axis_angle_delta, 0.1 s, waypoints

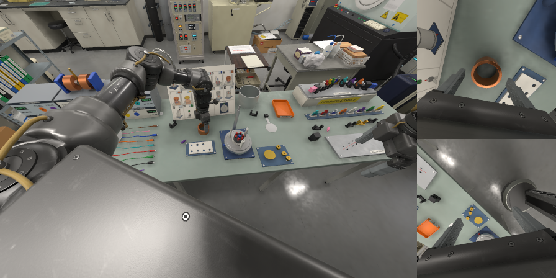R 480 -311 1181, 0 0 -100, -100 0 0, 110. L 595 281 911, 0 0 -100, -71 -71 0, 91. Base. Camera 115 29 1546, 51 23 -82, 41 -91 0

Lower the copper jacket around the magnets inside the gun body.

right position: 0.0 0.0 0.0; rotation: 0.64 0.41 0.65 0.4
left position: 0.0 0.0 -1.0
base: 0.0 0.0 0.0
